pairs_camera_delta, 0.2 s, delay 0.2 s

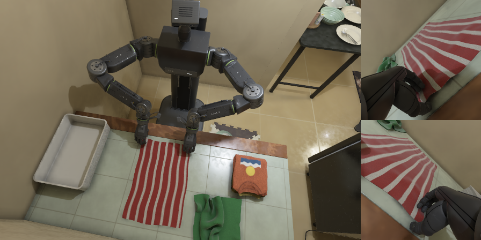R -195 106 1109, -2 48 88, -18 86 -47, 30, tips 13 18 105, 18 61 105, 3 60 105, -10 61 102, -23 63 92. L 34 146 1094, -2 48 88, 19 -86 47, 30, tips 12 -18 104, 18 -60 105, 3 -61 105, -11 -61 102, -23 -63 92. Base. Camera 1909, 2 -46 -89

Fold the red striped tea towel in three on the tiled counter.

R: position x=-1 y=+3 z=+1 rotation rx=+0.1 ry=+0.0 rz=+0.0 grip=-13 thumb thumb_x=+0 thumb_y=+6 thumb_z=+0 index index_x=+0 index_y=-8 index_z=+0 middle middle_x=+0 middle_y=-7 middle_z=+0 ring ring_x=+0 ring_y=-8 ring_z=+0 little little_x=+0 little_y=-8 little_z=+0 | L: position x=+0 y=+4 z=+1 rotation rx=+0.1 ry=+0.0 rz=+0.0 grip=-22 thumb thumb_x=+0 thumb_y=-6 thumb_z=+0 index index_x=+0 index_y=+7 index_z=+0 middle middle_x=+0 middle_y=+6 middle_z=+0 ring ring_x=+0 ring_y=+7 ring_z=+0 little little_x=+0 little_y=+7 little_z=+0 | base forward=+0 left=+0 turn_left=+0.0
